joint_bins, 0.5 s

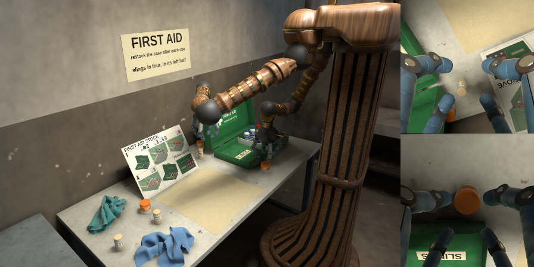R joints 33 28 -113 123 27 -109 54, 274 86 918, -1 -1 -100, 78 62 -1, 70, tips 0 -45 179, 45 0 179, 0 45 178, -45 0 179. L joints 58 66 -99 113 64 -92 -19, 593 240 1028, 0 0 -100, -25 97 0, 66, tips 0 43 179, 43 0 179, 0 -43 179, -42 0 179. Torso joints 529. Base. Camera -279 1429 1678, 56 -73 -40, -81 -59 -5

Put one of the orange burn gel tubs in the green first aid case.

124 128 130 127 129 128 130 92 128 128 128 128 128 128 128 128 128 128 128 128 128 128 128 128 128 128 128 86 128 128 128 128 128 128 128 128 128 128 128 128 128 128 128 128
